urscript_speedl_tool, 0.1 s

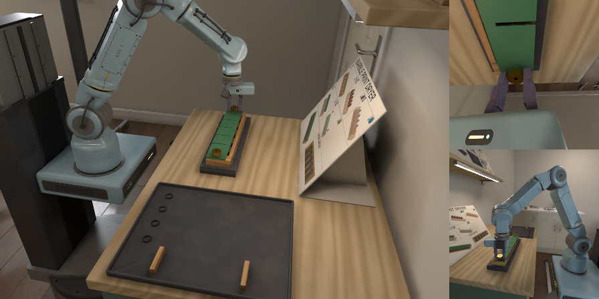R 32 505 1101, 0 100 0, -100 0 2, 26. Base. Camera 575, 1 53 85, 100 -2 0

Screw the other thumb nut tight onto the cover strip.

speedl(in_tool([-0.028, -0.008, 0.000, 0.06, 0.01, 1.99]), a=5)
rq_move(255)
set_base([0.000, 0.000, 0.00])
